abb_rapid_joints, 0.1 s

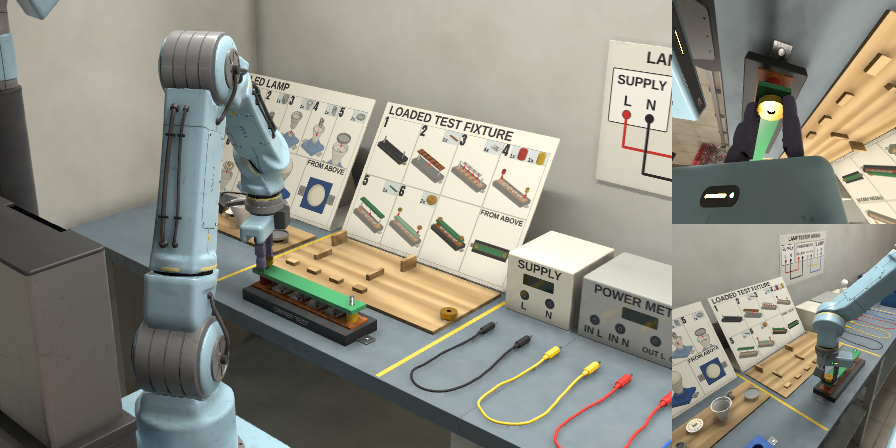R joints -30 15 0 121 -15 52 78, 403 196 77, 1 -1 -100, 87 49 0, 27. Torso joints 379. Camera -598 -945 736, 67 65 -37, 69 -72 -1
MoveAbsJ [-30.4,14.7,-0.4,120.8,-14.5,51.9,77.6], vmax, fine, tool0;
g_MoveTo 26.7;
Set_torso [378.9];

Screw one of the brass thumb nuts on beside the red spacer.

MoveAbsJ [-33.9,14.5,-5.7,121.2,-12.3,51.5,100.6], vmax, fine, tool0;
g_MoveTo 17.0;
